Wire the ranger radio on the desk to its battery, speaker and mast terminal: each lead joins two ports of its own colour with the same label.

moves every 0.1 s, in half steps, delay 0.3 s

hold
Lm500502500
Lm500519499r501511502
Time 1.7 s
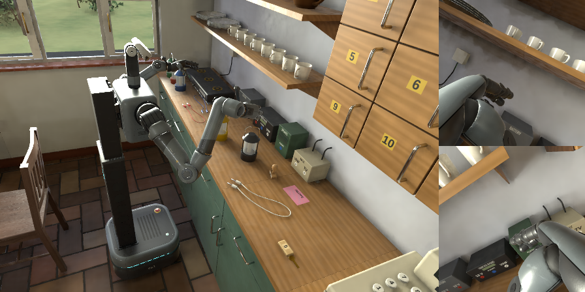C534 R544654567492542590599517501096t517487622i529606624m506607625r482607621e478707502 L462661706586528458451527417096t517513622i529394624m506393625r482393621e340703679

Lm500544486r504542495
Li500501500m500556464r505564468
Lm500543457r504554450
Lm500520467r501526455
hold
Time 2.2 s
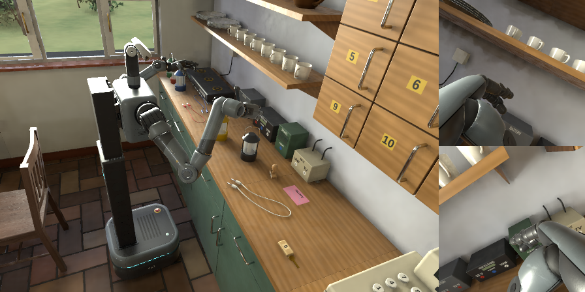C534 R544654567492542590599517501096t517487622i529606624m506607625r482607621e478707502 L462661706586528458451527417087t517513622i529394624m506425618r484420621e340703679

Lm500502493r500501492
Lm500501496r500500495
Lm500500497r500499496 B499500497
B497500489
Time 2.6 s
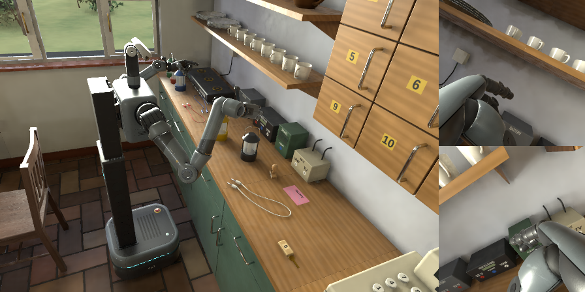C534 R544654567492542590599517501096t517487622i529606624m506607625r482607621e478707502 L462661706587528458451527417071t517513622i529395624m506456578r487460571e340703679

B494500477
R499498496 L500498497 B491500465
B488501455
R498500494 B486501446
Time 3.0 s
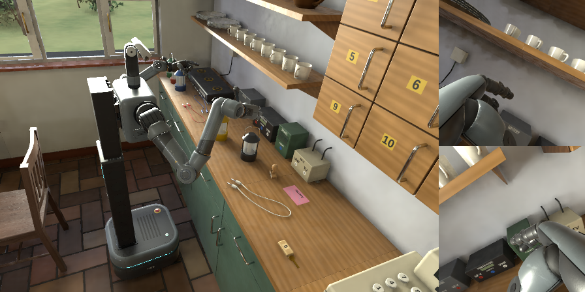C534 R543654564493542590599517499096t517487622i529606624m506607625r482607621e477707501 L464661704586528457450527418071t517513622i529395624m506456575r487460567e340703680

B484501440
L500500497 B482501434
B480501428
B479502424
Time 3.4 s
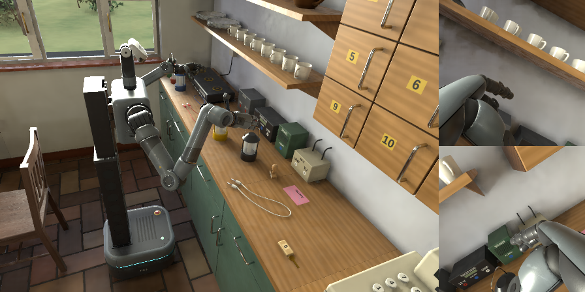C534 R532654535509542590597517483096t517487622i529606624m506607625r482607621e455707484 L479661687577528443436527428071t517513622i529395624m506456575r487460567e353703685

B479502422
B479502423
B480502426
B480502429
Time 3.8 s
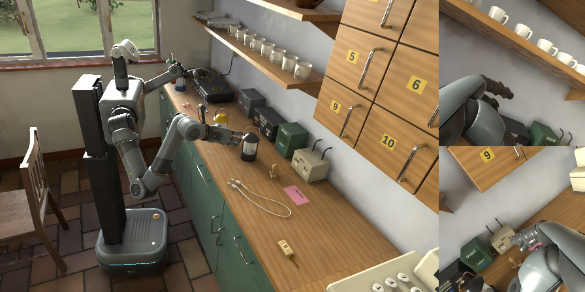C534 R513654504527542587592517464096t517487622i529606624m506607625r482607621e432707472 L491661664564528428423527442071t517513622i529395624m506456575r487460567e365703687

B481501433
B483501440
B486501446
B488501454
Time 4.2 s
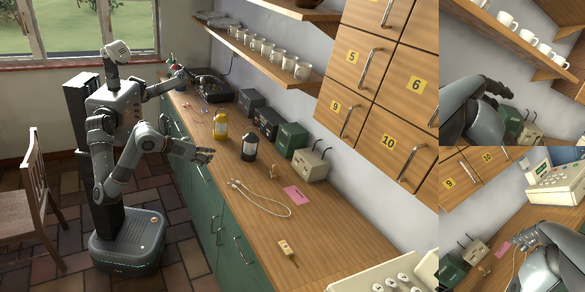C534 R481654472548542577580517442096t517487622i529606624m506607625r482607621e390707461 L500661632544528415411527463071t517513622i529395624m506456575r487460567e387703686

L503502503 B490501464
R503500503 B493501475
B496501486
R504500502 L501500504
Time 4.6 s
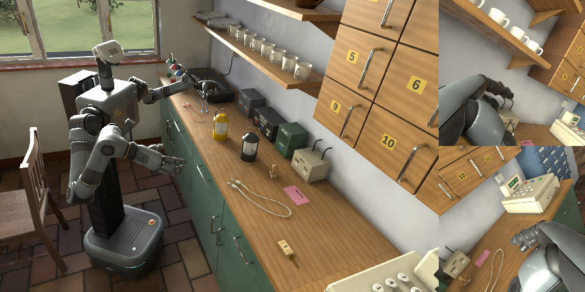C534 R462654459558542570571517432096t517487622i529606624m506607625r482607621e371707460 L502661615532528410407527475071t517513622i529395624m506456575r487460567e395703684

hold
hold
hold
hold
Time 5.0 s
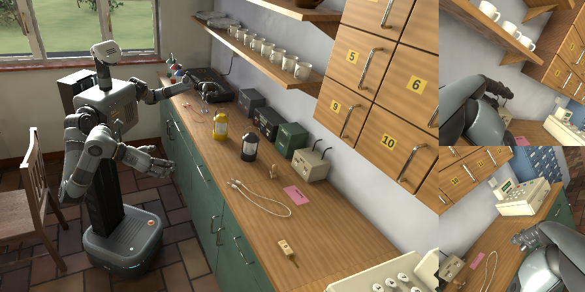C534 R456654456560542568569517429096t517487622i529606624m506607625r482607621e364707460 L501661611529528409406527479071t517513622i529395624m506456575r487460567e398703682

L489504522505502503500t500498500i499504501
L478512546512504508500t500493502i499512502
L467518568516504513500t500488502i498516499
L461520583520506515500t500486501i499514496
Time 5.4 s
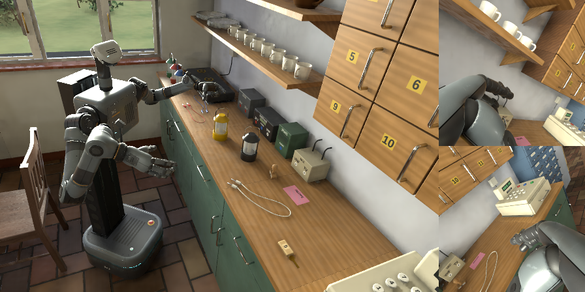C534 R456654456560542568569517429096t517487622i529606624m506607625r482607621e364707460 L501661612529529409406527479071t517513622i529395624m506456575r487460567e398703682

L459522587521506517500i499511490
L461526588522506518500t500494500i499511486
L465532587521500517500i499511489
L471540585520494515500t500499496i499510493
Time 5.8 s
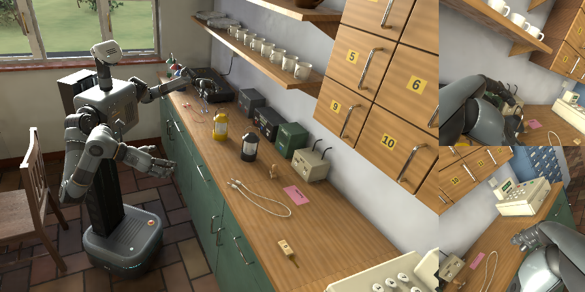C534 R456654456560542568569517429096t517487622i529606624m506607625r482607621e364707460 L494666628522543412403520485051t517502624i527413622m506456575r487460567e390702683

L477550583516486513500t500494492i499510498
L483558581513480510500t500488484i499506499
L487562580512476508500t500490486i499505500
L490564577512474508500t500491491
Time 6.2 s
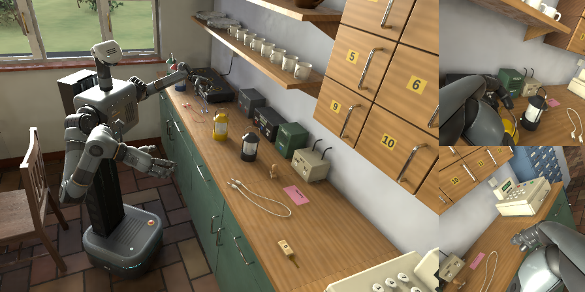C534 R456654456560542568569517429096t517487622i529606624m506607625r482607621e364707460 L487674647518558420402511485038t517496623i526427609m506456575r487460567e381698685

L490564574512472508500t500491497
L489564576512472508500t500494499
L489564576512474508500t500496499
L489564576510474510500t500497500
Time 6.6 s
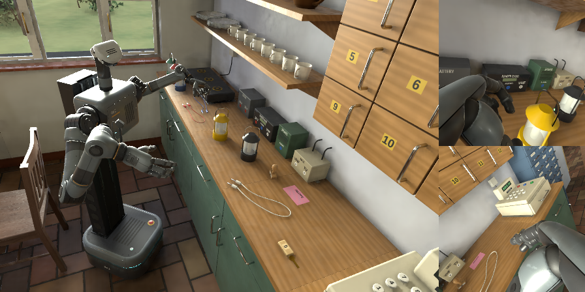C534 R456654456560542568569517429096t517487622i529606624m506607625r482607621e364707460 L484689665528566430406506467022t517483608i526433609m506456575r487460567e371699681

L489566576512472511500t500497500
L490566577512474511500t500499500i500502500
L492562576510476512500t501495498i500507497m500500497r500500498
L492560576511478514500t500499500i500501500m500500499r500501500
